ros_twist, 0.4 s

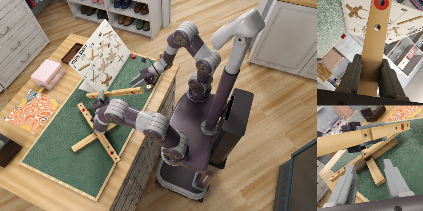R 407 -72 221, 59 74 -31, 65 -67 -36, 46. L 548 23 184, 45 -87 -18, 54 11 84, 31. Base. Camera -36 528 1214, 22 -46 -86, -92 -39 -3

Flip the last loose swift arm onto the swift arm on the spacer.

right_twist: {linear: {x: -0.060, y: -0.231, z: -0.004}, angular: {x: -0.42, y: 0.03, z: -0.34}}
right_gripper: {position: 0.046}
left_twist: {linear: {x: -0.019, y: 0.057, z: 0.006}, angular: {x: 0.20, y: -0.49, z: -0.49}}
left_gripper: {position: 0.000}
cmd_vel: {linear: {x: 0.000, y: 0.000}, angular: {z: 0.000}}
